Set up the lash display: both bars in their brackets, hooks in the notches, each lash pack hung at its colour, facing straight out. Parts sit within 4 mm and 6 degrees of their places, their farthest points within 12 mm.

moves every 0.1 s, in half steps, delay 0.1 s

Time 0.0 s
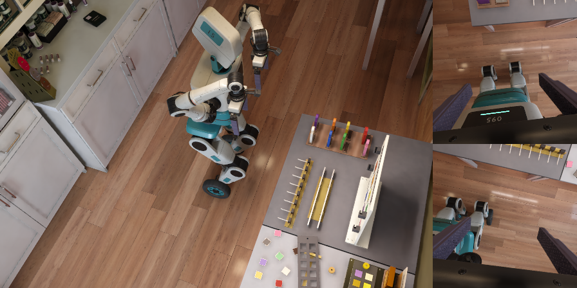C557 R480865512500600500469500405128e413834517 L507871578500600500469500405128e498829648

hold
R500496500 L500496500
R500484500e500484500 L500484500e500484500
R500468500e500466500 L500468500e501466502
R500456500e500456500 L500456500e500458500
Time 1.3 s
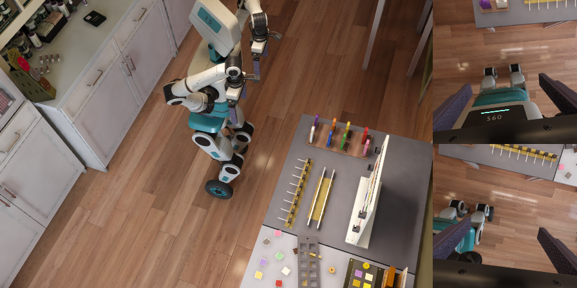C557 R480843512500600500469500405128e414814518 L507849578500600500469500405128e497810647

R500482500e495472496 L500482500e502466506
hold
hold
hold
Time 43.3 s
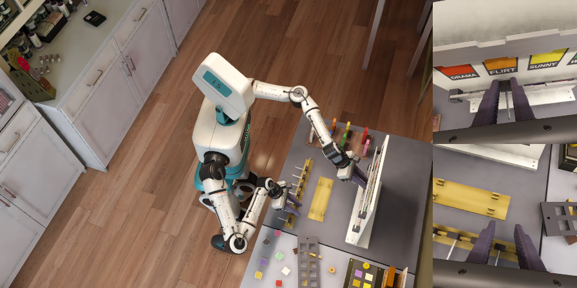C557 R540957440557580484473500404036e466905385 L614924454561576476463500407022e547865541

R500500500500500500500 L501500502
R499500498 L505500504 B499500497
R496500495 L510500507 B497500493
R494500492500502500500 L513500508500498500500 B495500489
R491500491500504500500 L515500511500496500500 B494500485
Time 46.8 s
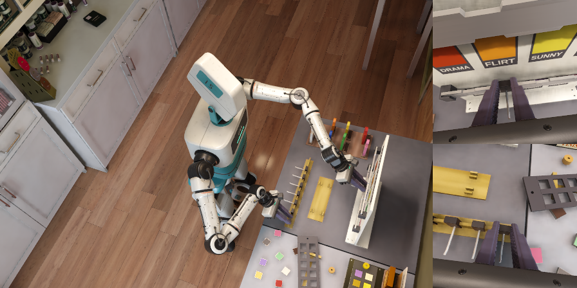C557 R528966432554582478463500407021e446908387 L614932454561575475463500407022e548869541

hold
L500500500
hold
R500492500 L492496503
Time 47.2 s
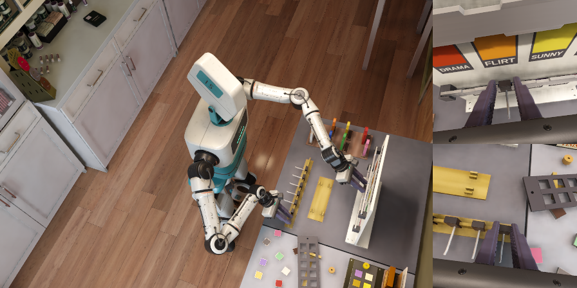C557 R528966432554582478463500407021e446908387 L614932454561575475463500407034e548869541

R500474500 L477492509
R500458500 L455488520
R503452500 L431486531e510466545
R510454500 L421492541501500502503e510468547
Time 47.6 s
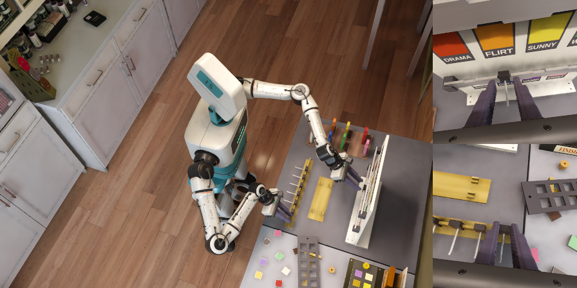C557 R528960432554582479463500407021e446906386 L607931457561575475463500407034e549867545

R521462502 L419504549e508474549
R544466505 L423520554
R568466508 L428534557
R584462510e575492522 L433544561502500503500
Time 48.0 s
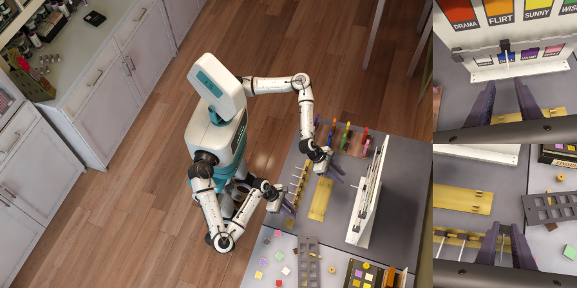C557 R535951433554582479463500407021e452905387 L589932468561575475462500407037e551861556

R594460510e579486527 L434548563
R597458511 L437550563
R599456510 L436550562500498503500e505520534
R599458510 L436550562501498504500e503518528
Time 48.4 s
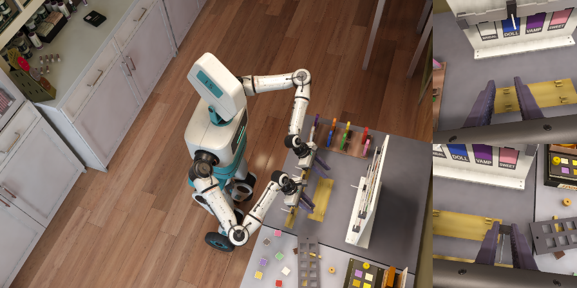C557 R556942435553582479463500407021e469902393 L575943482560576475462500407037e553864565

R599458510 L437548563e502524526
R597458511 L437548563e501528522
R597456511 L439546559501500502500
R597456511 L448540551
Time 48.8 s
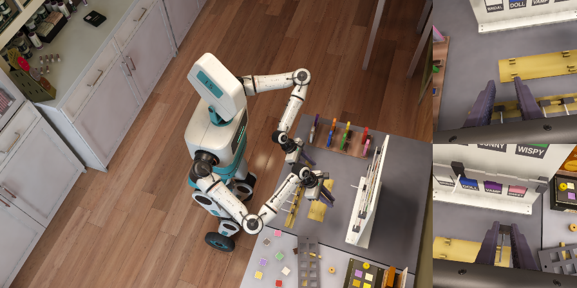C557 R578933437553582479463500407021e485897403 L561953495559577476463499407037e553869571

R596460509 L461530538
R588466505 L477516522501500502500
R579476499 L491508509
R566490492
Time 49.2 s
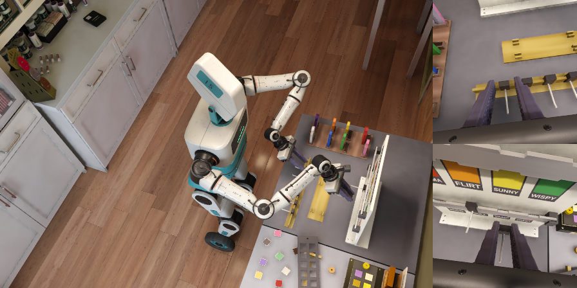C557 R598925439553582479463500407021e498890416 L553958502559577476463499407037e553875574

R552500487
R535504487
R515504494500502500500
R503502498
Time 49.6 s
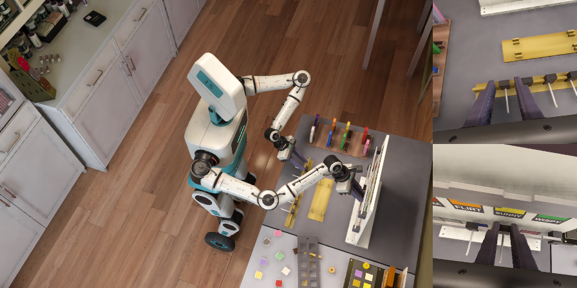C557 R607925437553582479463500407021e503886424 L553959502559577476463500407037e553875574

hold
hold
hold
R499508498500498500500 L504514499501498502500
R502514499 L509526496501498504500e500506493
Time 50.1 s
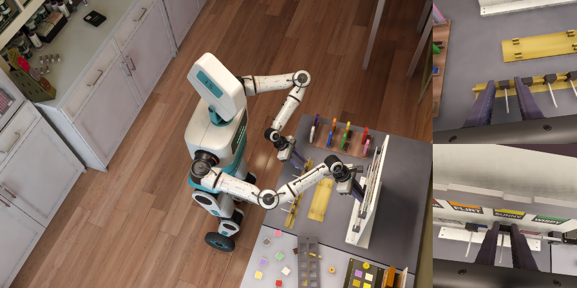C557 R607925437553582478462500407021e504885425 L553959502559577476463500407037e553875574

R502518499e496502495 L511530495
R500520500 L509526496500500500478
R500518500 L504518499
R500520500 L502508499
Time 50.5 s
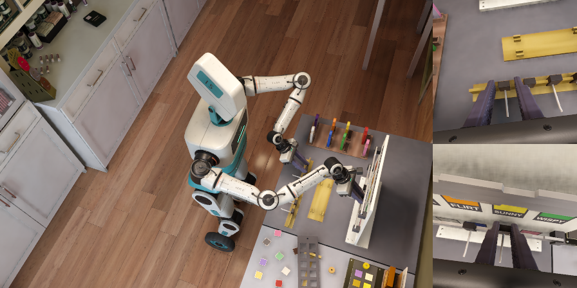C557 R608928437553582479463500407021e503886424 L556965502558579477464500407037e553877573

R500518500
R500516500
R500510500
hold
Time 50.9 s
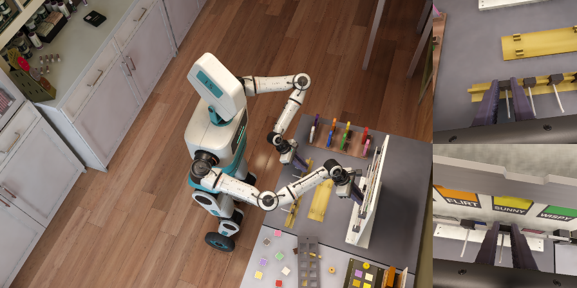C557 R608932437553582479463500407021e503888424 L556965501558578477464500407021e553878573

L500502500498500501504
hold
hold
hold
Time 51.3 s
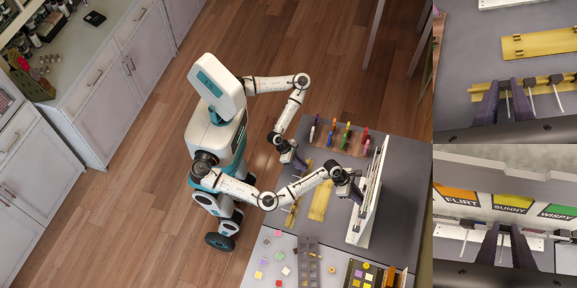C557 R608932437553582479463500407021e503889424 L556965501558578477464499407021e553878573

hold
hold
R500502500499500498512
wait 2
R500500500
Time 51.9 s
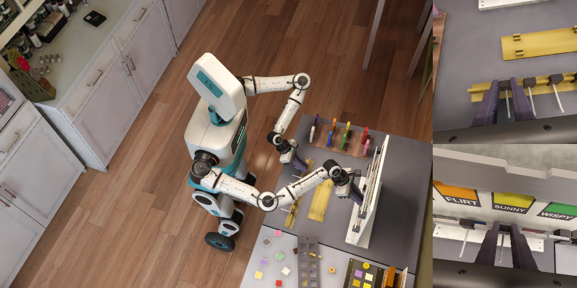C557 R607933437554581478463500407027e502889424 L556965501558578477464499407022e553878573

hold
hold
R492498503 L500494500
R475494510 L500476500
R453490517 L502458499
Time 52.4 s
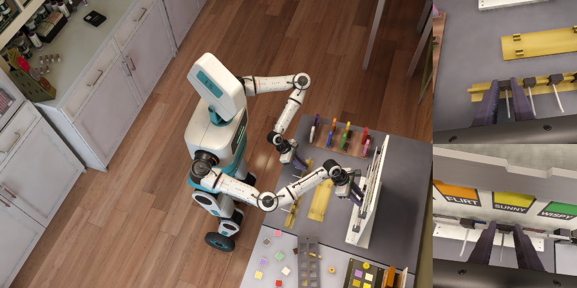C557 R607932437554581478463500407033e502889423 L556965501557578477464499407022e553878574

R429486525 L503450498
R413492526500500500503 L511452495502500499500e500464507
R408504523 L522458489e498462501
R407520516500500500500 L542462479e498466504
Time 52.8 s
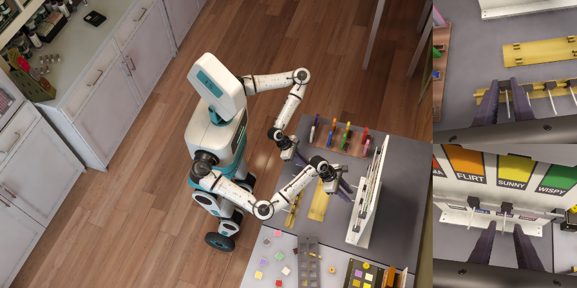C557 R593930442554581478463500407033e496893415 L557955501557579477463499407022e553871576

R409536507 L563462471e498468507
R410544502500500500500 L579456462e497468502
R408548500499500498500 L587454459e496472495
R408550500 L588452458e497476490
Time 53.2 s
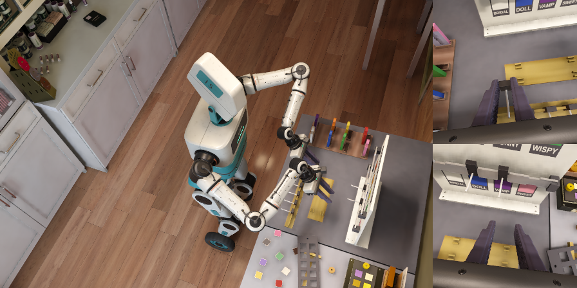C557 R573936444556580478463500407036e486900405 L570946495557579477464500407022e552864576

R411548500499500498500 L588452458e498482484
R411550500 L588452458e498484477
R410550499499500498500e444520474 L591452458e498484470
R413548499 L591452458
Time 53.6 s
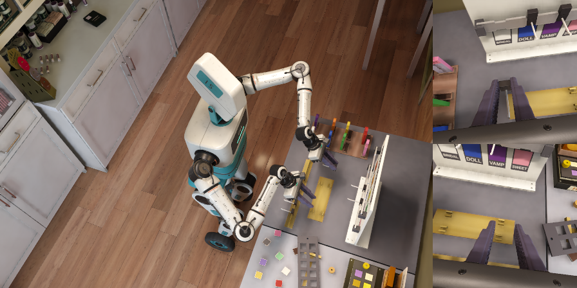C557 R553947444557579477464500407036e473907398 L589936486557579477464500407022e552859572

R416546500499500498500 L588452458500500497500
R426540500 L583458462
R446528500 L577470466
R468518501 L566486472e497508455
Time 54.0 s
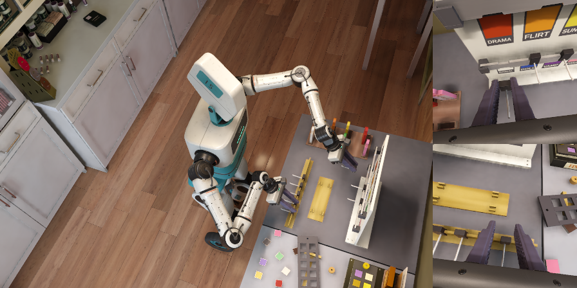C557 R534956444559577477464500407036e460911393 L609925477557579478464500407022e552858563

L553500478
L535504487
R500500500500500500500 L514504495
hold
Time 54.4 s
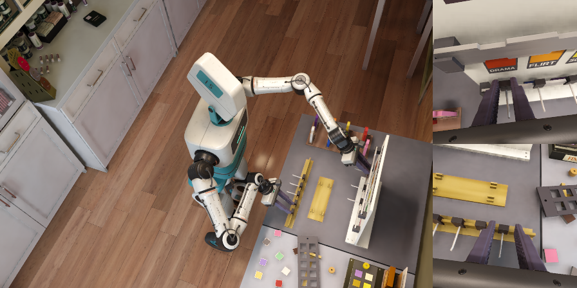C557 R530959444559578477464500407036e458912393 L621924472558579477464500407022e551861555

L500500500
hold
hold
R506516498501500502500 L500508500
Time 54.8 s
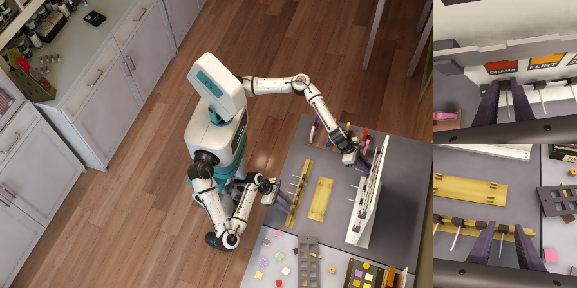C557 R530959444559577477464500407036e457912393 L621924471558578477464500407022e551861555

R510530497 L500514500500502500500
R510532497500500503500 L502518499
R509528496501500502478 L500520500
R506518498500500500500 L498520501
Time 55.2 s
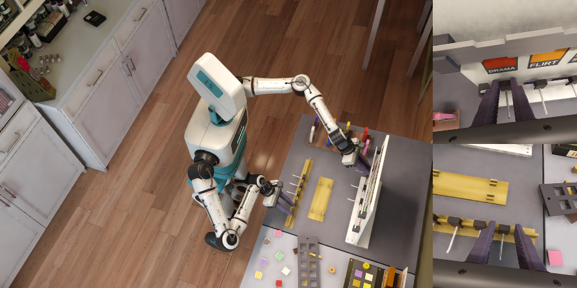C557 R532964444558578477464499407036e457913393 L621926471558578477463500407022e551863555

R502508499 L500518500
R500502500 L501518502
L500516500498500501500
L500510500
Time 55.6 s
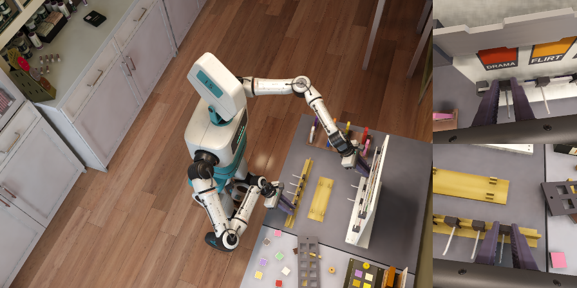C557 R533966443558578477464499407021e457914394 L621931471558578477463500407022e552865554

hold
R500502500500500500504
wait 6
L500502500501500502512
hold
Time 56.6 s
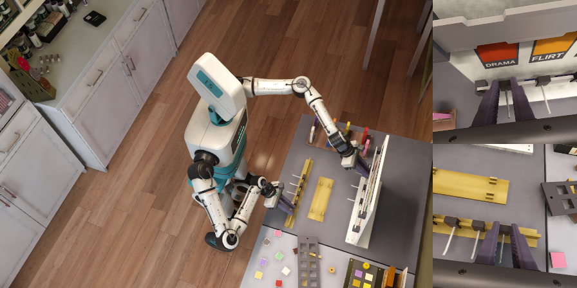C557 R533966443558578477464499407021e457914394 L621932471558578476463499407022e552865555

hold
hold
hold
hold
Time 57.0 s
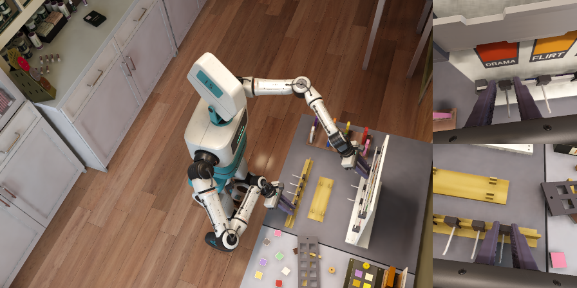C557 R533966443558578477464499407021e457914394 L621932472557579477463500407034e552866554

R500492500e506492495 L492496503
R500474500 L477492509
R500458500 L456488517e502476533
R502450499 L433486527e500464544
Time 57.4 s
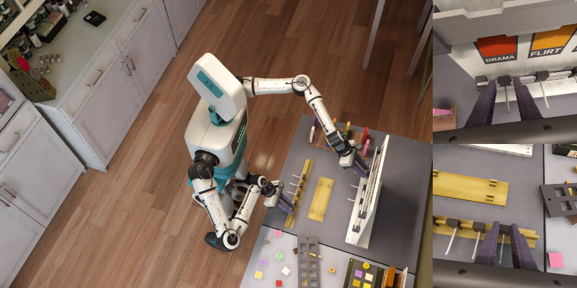C557 R533962443558578477464500407021e458912393 L618931473557579476463499407034e552865557

R512452496 L416492531500500497503
R526458491 L411504530
R545462484 L413520526498500497500
R567462476 L413534524499500496500e501502519
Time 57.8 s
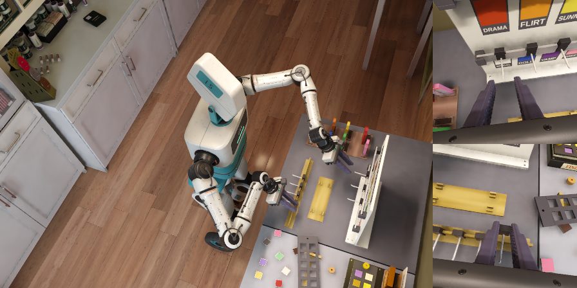C557 R536952442558578477464499407021e461909392 L599930479559577476463500407037e552859566

R583458474 L414542521499498496500e502508506
R590454471 L417546518498498494500e503518498
R594452469 L419550517498500494500e503524488
R594450466 L419548517498500494500
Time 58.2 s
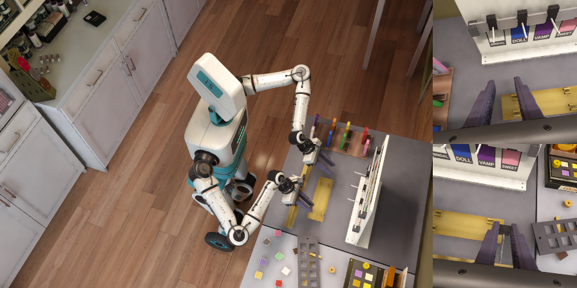C557 R555943436557579477463499407021e469903393 L581940484563574475463500407037e552861569

R592450467 L417548518498500494500
R594452469e547466520 L419548517498500494500
R594452469 L421548518498500494500
R592452467 L421546518498500494500e493548450
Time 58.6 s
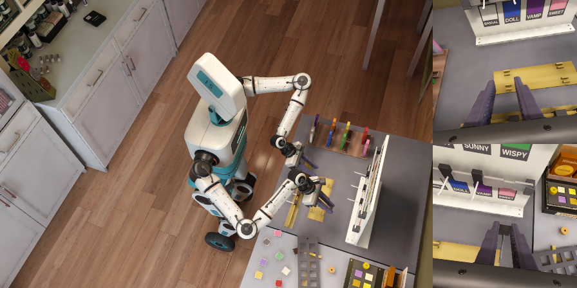C557 R576932429557579477463500407021e479896397 L562950488566570474463500407037e553869564

R588458471 L432540515498498494500e492542449
R580470471 L451528511499500496500
R568484475 L470516507500500497500
R555498480 L488508504
